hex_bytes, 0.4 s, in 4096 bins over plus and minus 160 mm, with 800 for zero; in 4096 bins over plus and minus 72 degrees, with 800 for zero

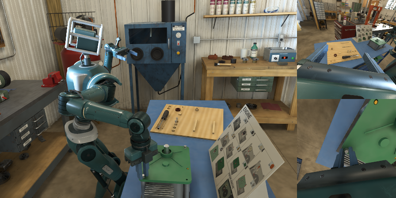R -41 547 644, 1 100 0, 80 0 60, 16. L -137 292 1554, 78 24 -58, -61 12 -78, 110. Base. Camera 682, -1 37 93, 100 4 0

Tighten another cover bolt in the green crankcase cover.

7FF7FD7FC7FF800807FFF800800800800800800000800800800
